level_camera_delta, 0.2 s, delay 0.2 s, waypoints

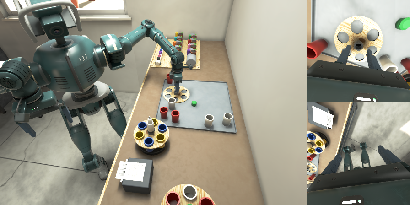R -378 444 375, 0 100 0, -89 0 -46, 110. L 103 710 882, 0 100 0, 3 0 -100, 49. Base. Camera 777, -4 69 72, 100 6 0

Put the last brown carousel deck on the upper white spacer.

R500500500 L499508500500500500500 B500500500
